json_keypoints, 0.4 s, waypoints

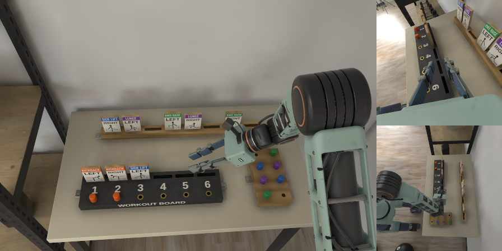R 491 189 927, 9 76 -65, 99 -11 0, 32. Base. Camera 8 281 1757, 60 -8 -80, -8 -100 3
{"arm": {"points": [480.2, 98.1, 1005.1, 464.9, 191.8, 927.2, 516.4, 186.0, 927.4]}, "base": [0.0, 0.0, 0.000]}

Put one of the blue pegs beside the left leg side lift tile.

{"arm": {"points": [473.8, -42.9, 1000.6, 468.9, 49.9, 920.2, 519.5, 38.2, 920.5]}, "base": [0.0, 0.2, 0.000]}
